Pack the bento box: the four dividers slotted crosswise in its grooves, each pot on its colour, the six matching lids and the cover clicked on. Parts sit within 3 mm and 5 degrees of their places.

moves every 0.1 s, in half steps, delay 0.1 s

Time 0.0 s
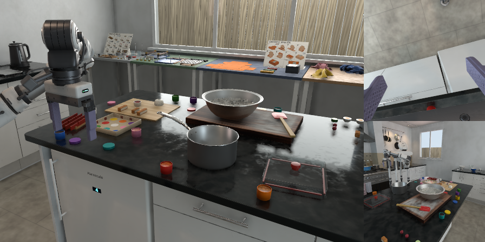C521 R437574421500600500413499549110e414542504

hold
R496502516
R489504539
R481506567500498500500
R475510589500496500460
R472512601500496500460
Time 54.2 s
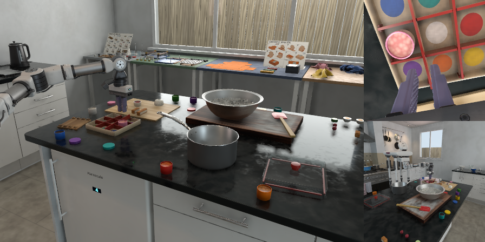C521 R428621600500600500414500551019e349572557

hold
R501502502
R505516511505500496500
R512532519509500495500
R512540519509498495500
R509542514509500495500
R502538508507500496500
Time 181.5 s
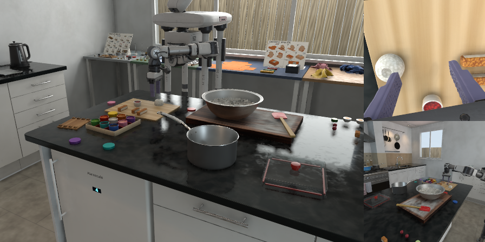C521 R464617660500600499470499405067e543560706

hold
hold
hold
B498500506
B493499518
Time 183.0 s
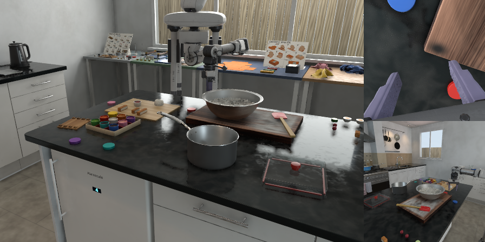C521 R543618676500600500510500401067e594560746

B486499539
B490499526
B495500512
hold
hold
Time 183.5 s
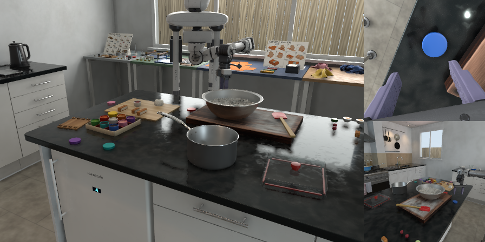C521 R561618684500600500521499402067e607560763

hold
hold
R516514491500512500500
R533528477500524500500
R538536474501526502500
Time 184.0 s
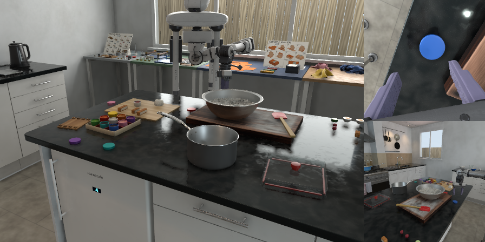C521 R563620683501600500514500401067e607561762

R533532479501524502500
R519520488500516500500
hold
hold
R500500500
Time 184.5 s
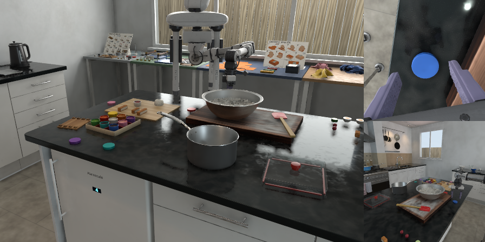C521 R569625679500600500500500400067e607566761

R500504500
R490518503
R482536503
R484548503
R488552502
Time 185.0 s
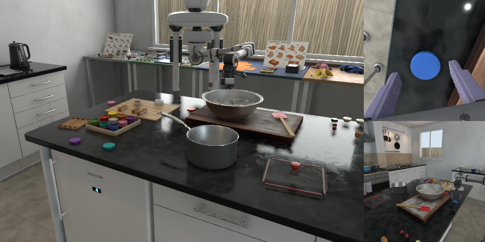C521 R567632679500600500500500400067e608569760

R492546500
R498534499
R500518500
hold
R500502500500500500460
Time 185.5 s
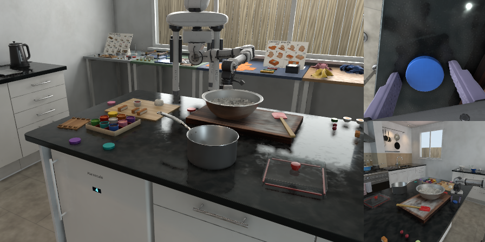C521 R566639679500600500500500400067e608572759

R500502500500500500460
R500502500500500500460
R502502499498500501460
R502502499498500501490
R501502498500500500490
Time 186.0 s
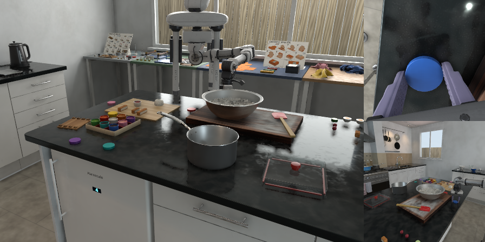C521 R566639680500600500500500400048e608572759

R501502498500500500490
hold
hold
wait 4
R502482499
R502458499
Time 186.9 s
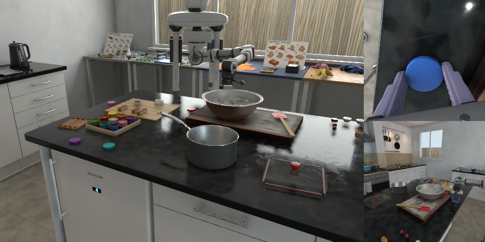C521 R566639679500600500500500400048e608572759

R501430502
R501414502
R500418500e492464502
R500436500e494476502
R498466501
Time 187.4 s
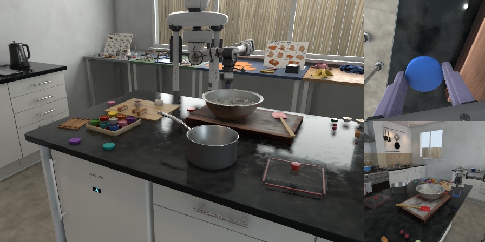C521 R566620679500600500500500400048e607564760

hold
R499500498
hold
B500500499
B501497495
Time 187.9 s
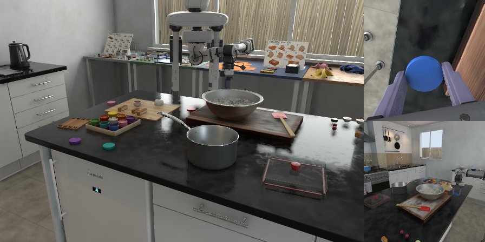C521 R566617679500600500500500400048e606562760

B501491487
B501484477
B501478468
B501472460
B502468454
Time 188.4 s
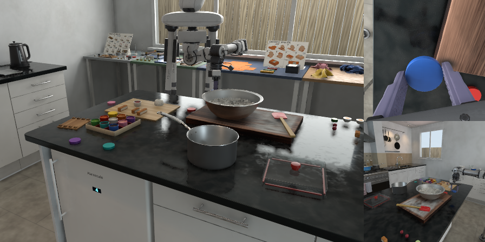C521 R544617676500600500492500400048e594562755

B502464448
B501461444
B501459441
B501459440
B501460440
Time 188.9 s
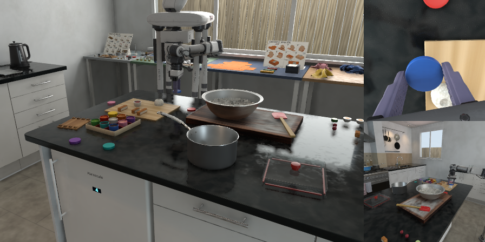C521 R486617675500600500472500404048e553562743

B501461443
B502464447
B502467452
B501472458
B501477466
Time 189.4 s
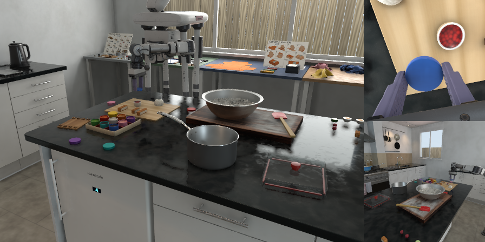C521 R431617686500600500453500412048e509562739

B501482474
B501489483
B500495493
B500498501
B500497507
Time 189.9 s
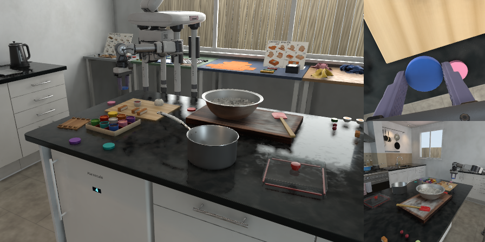C521 R413617693500600500447500415048e490562740

B500494511
B500490515
B500486519
B501483523
B501481527
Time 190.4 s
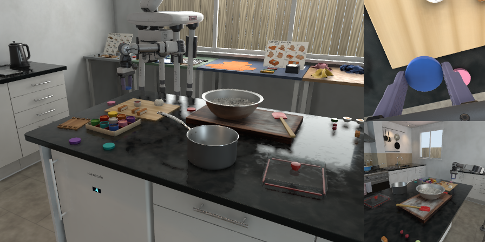C521 R418617692500600500452500412048e493562743

B501479532
B500476536
B501474540
B501471543
B501469547
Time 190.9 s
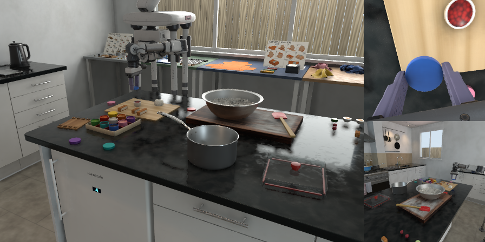C521 R430617692500600500464500407048e497562752

B501467550
B502465553
B502463556
B502461558
B502460560
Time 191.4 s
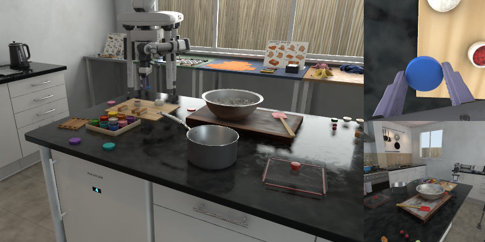C521 R448617696500600500483500401048e501562767

B503458563
B503457565
B503456566
B503456567
B503455568
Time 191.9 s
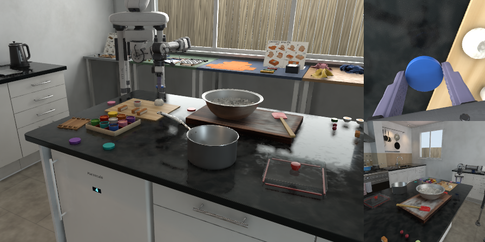C521 R468617704500600500507500400048e502562786

B502455568
B502454568
B503454569
B503455569
B503455568
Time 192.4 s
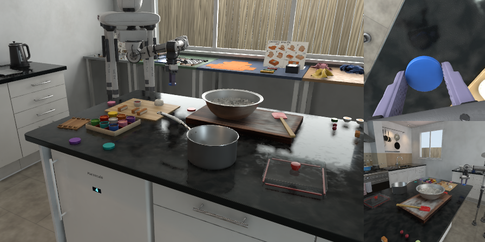C521 R486617718500600500533500405048e499562806

B503456567
B503456566
B503457564
B502459562
B502460560
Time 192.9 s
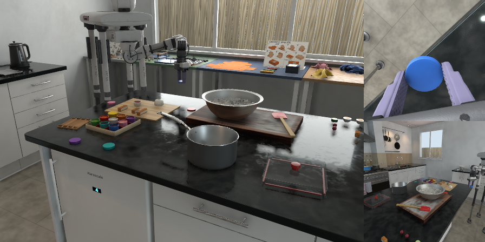C521 R500617735500600500555500416048e490562824

B502462558
B502463556
B502465553
B501467550
B501469546
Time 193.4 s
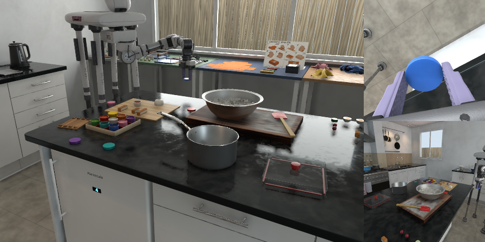C521 R508617753500600500571500430048e480562837

B501472543
B501474539
B501476536
B501479532
B501482527
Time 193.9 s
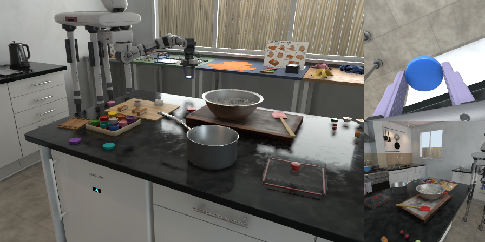C521 R512617766500600500581500441048e470562846

B500485523
B500487519
B500490515
B500494510
B500497505
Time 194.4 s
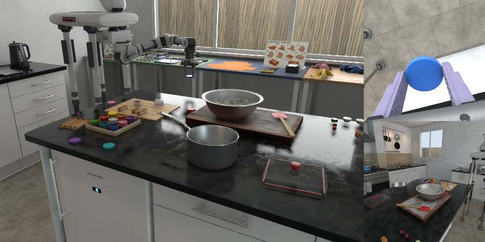C521 R513617772500600500585500448048e465562849

B500498501
B501496498
B502491496
B503486494
B504482492
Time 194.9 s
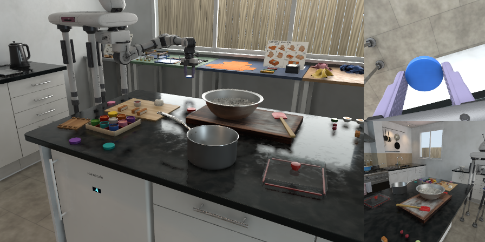C521 R512617769500600500585500447048e464562847

B506477490
B507473488
B507469487
B507466485
B508463484
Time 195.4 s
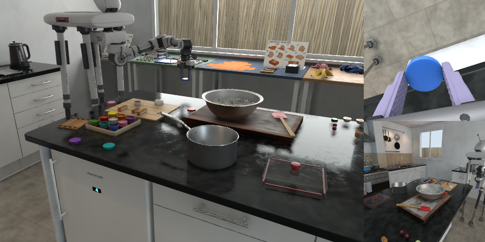C521 R505617748500600500583500444048e461562830

B509461483
B510459482
B510458481
B510457481
B509457481
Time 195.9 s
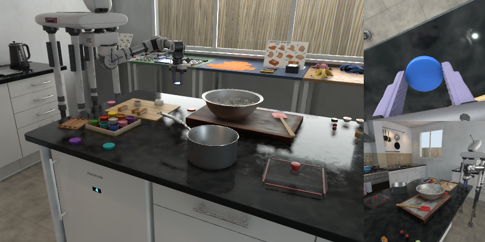C521 R492617716500600500579500438048e454562801

B509457481
B510457481
B510459482
B509461483
B508463484
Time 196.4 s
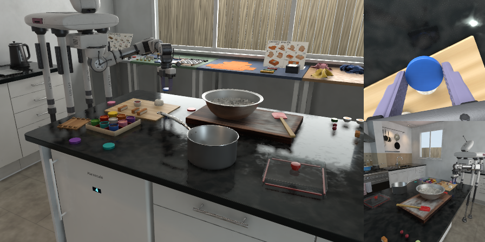C521 R476617683500600500574500433048e444562770

B508466485
B507469487
B506473488
B505477490
B504482492
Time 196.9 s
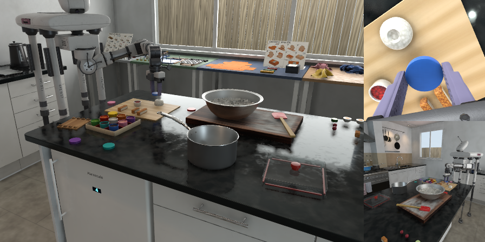C521 R463617660500600500571500429048e435562747

B503486494
R501500502 B503491496
B502496498
hold
hold
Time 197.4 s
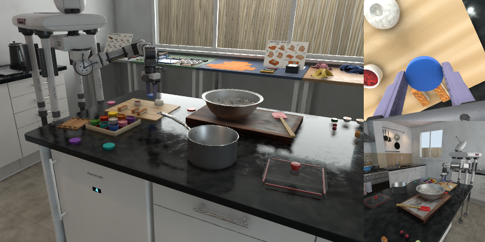C521 R459617652500600500569500428048e431562739

hold
hold
R491496478500504500500
R479492452498506501500
R468488428499510502500
